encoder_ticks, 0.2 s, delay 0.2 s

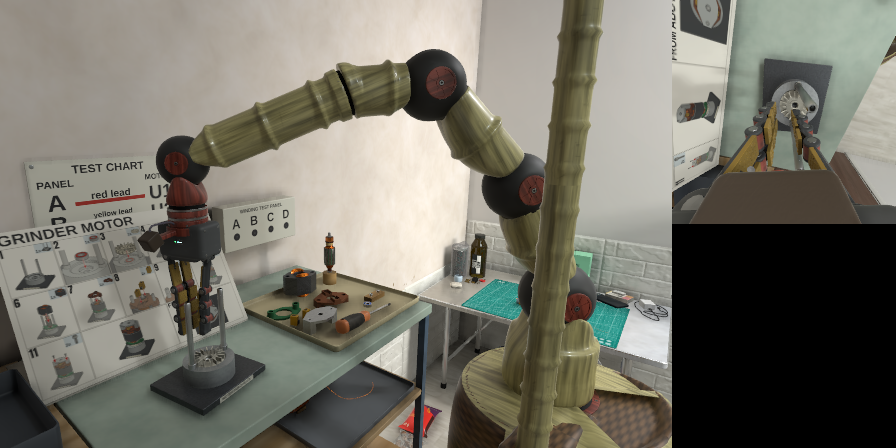R joints -53 25 9 78 0 68 116, 423 527 112, 0 0 -100, -89 -46 0, 21. Torso joints 61. Camera -244 781 440, 74 -64 -22, -65 -76 0
1442,2329,2148,2940,2049,2820,3369,21,61

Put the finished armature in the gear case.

1447,2322,2101,2878,2045,2938,3363,37,61
